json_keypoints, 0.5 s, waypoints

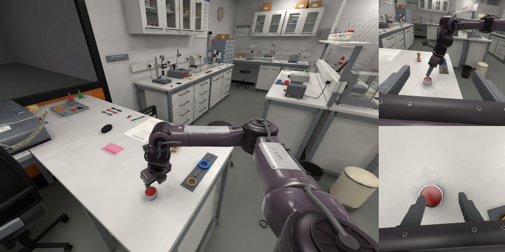R 552 -218 71, 32 2 -95, 8 -100 0, 57. L 415 101 277, 25 -97 -7, -97 -25 2, 110. Base. Camera 126 -56 605, 66 -55 -51, -64 -77 0
{"right": {"points": [513.5, -220.5, 184.5, 548.3, -179.3, 70.6, 554.8, -256.3, 71.0]}, "left": {"points": [385.0, 217.1, 285.5, 352.1, 84.9, 278.3, 477.9, 117.5, 276.0]}, "base": [0.0, 0.0, 0.000]}

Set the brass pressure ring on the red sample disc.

{"right": {"points": [444.7, -353.4, 173.5, 503.0, -323.4, 65.8, 492.3, -399.9, 66.4]}, "left": {"points": [384.3, 215.2, 286.1, 351.3, 82.9, 278.6, 477.1, 115.6, 276.6]}, "base": [-0.1, 0.1, 0.000]}
